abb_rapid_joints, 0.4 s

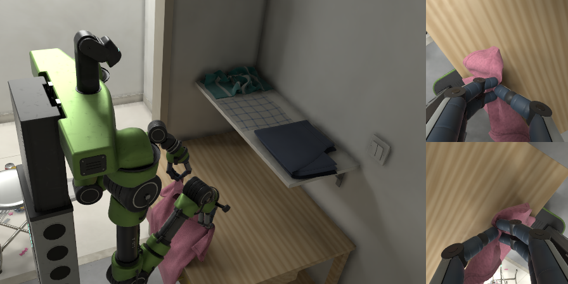R joints -16 -9 143 11 -89 163, 414 -110 913, 14 0 -99, -80 -59 -11, 0, tips 0 -6 142, 12 8 145, -12 8 144. L joints -4 -9 144 19 -91 155, 414 160 913, 13 0 -99, 81 -58 11, 0, tips 0 5 142, 12 -7 145, -12 -6 144. Torso joints 548. Base. Camera -222 -1105 2104, 43 70 -58, 88 -46 10
T_ROB_R: MoveAbsJ [-15.9,-8.5,143.2,11.1,-88.9,162.7], vmax, fine, tool0;
T_ROB_R: g_MoveTo 0.0;
T_ROB_R: Set_thumb [0.0,-6.1,141.9];
T_ROB_R: Set_index [11.5,7.9,144.6];
T_ROB_R: Set_middle [-11.5,7.8,144.3];
T_ROB_L: MoveAbsJ [-4.5,-9.5,144.3,19.1,-91.4,155.4], vmax, fine, tool0;
T_ROB_L: g_MoveTo 0.0;
T_ROB_L: Set_thumb [0.0,5.1,141.6];
T_ROB_L: Set_index [11.5,-7.0,144.6];
T_ROB_L: Set_middle [-11.5,-5.8,143.9];
Set_torso [547.5];
Set_base [0.0,0.0,0.0];

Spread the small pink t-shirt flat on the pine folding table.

T_ROB_R: MoveAbsJ [-16.1,-9.1,144.0,10.9,-88.8,162.8], vmax, fine, tool0;
T_ROB_R: Set_thumb [0.0,9.3,133.7];
T_ROB_R: Set_index [11.5,-4.9,139.1];
T_ROB_R: Set_middle [-11.5,-5.3,138.3];
T_ROB_L: MoveAbsJ [-4.6,-10.0,145.0,19.0,-91.3,155.4], vmax, fine, tool0;
T_ROB_L: Set_thumb [0.0,-10.0,133.4];
T_ROB_L: Set_index [11.5,6.7,138.4];
T_ROB_L: Set_middle [-11.5,5.6,138.6];
Set_base [52.5,3.7,-0.1];
